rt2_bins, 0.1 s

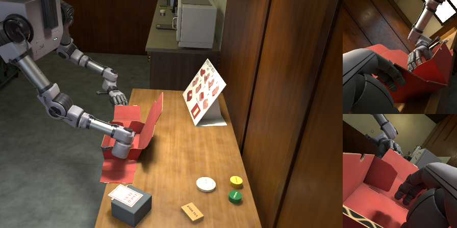R 427 -3 813, -14 57 -81, -11 80 59, 52, tips 14 14 121, 23 80 126, 5 80 125, -14 81 122, -35 81 109. L 315 237 849, 40 -54 -74, -44 59 -67, 47, tips 16 -18 124, 23 -79 125, 5 -79 125, -14 -81 122, -35 -81 109. Base. Camera 878 -1340 1763, -14 86 -49, 98 18 5

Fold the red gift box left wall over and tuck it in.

0 128 128 128 128 128 128 88 128 128 128 128 128 128 128 128 128 128 128 128 128 128 128 131 120 136 126 128 123 118 128 128 128 128 128 128 128 127 129 128 128 128 128 128 128 128 128 128
